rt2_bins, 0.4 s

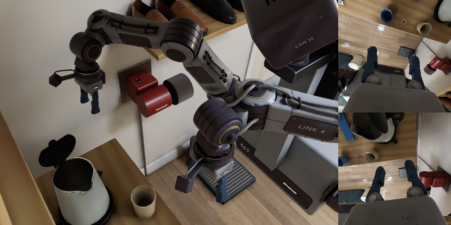R 384 -422 1223, 16 4 -99, 9 -100 -3, 44. L 311 -5 1296, 0 0 -100, 0 -100 0, 72. Base. Camera 570 216 1842, -41 -56 -72, -81 59 0

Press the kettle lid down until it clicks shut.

0 191 108 100 133 78 153 254 128 128 128 128 128 128 0 128 128 128
